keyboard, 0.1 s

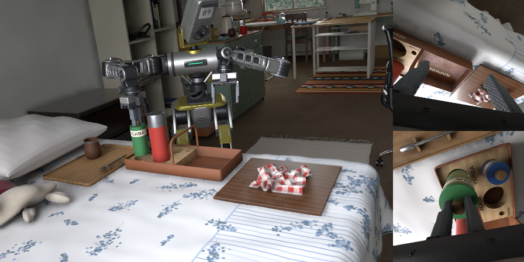R -300 441 1584, 0 100 0, 54 0 84, 20. L 84 418 1700, -8 94 -33, 97 0 -24, 94. Base. Camera 641, -3 30 95, 99 11 0

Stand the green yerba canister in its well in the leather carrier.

R> f3 x20
